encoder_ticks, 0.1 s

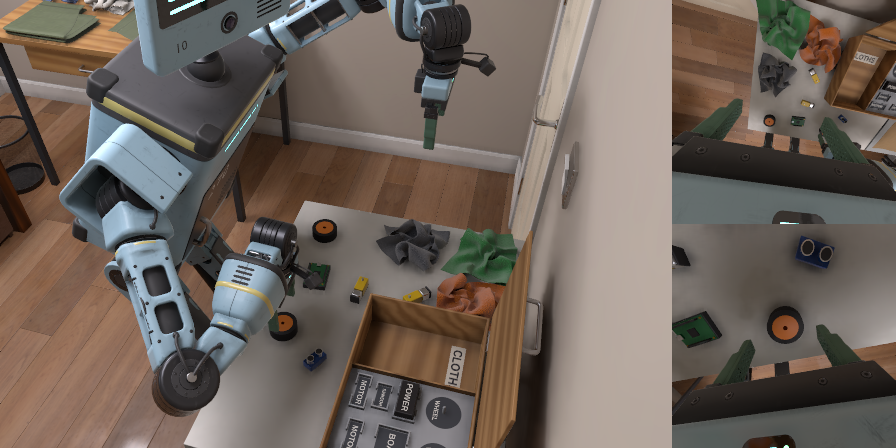R joints 70 48 -71 143 61 -103 87, 279 -177 73, -1 0 -100, 0 -100 0, 87. L joints 147 21 -105 80 -60 94 -125, 522 110 385, 0 0 -100, 0 -100 0, 110. Torso joints 436. Base. Camera 643 -932 1096, -22 69 -69, 96 29 -2
2840,2591,1239,3674,2741,882,3035,87,3715,2292,852,2958,1370,3113,631,110,436,0,0,2048

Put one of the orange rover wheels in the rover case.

2819,2597,1223,3660,2706,902,3020,81,3715,2292,852,2958,1370,3113,631,110,436,0,0,2048
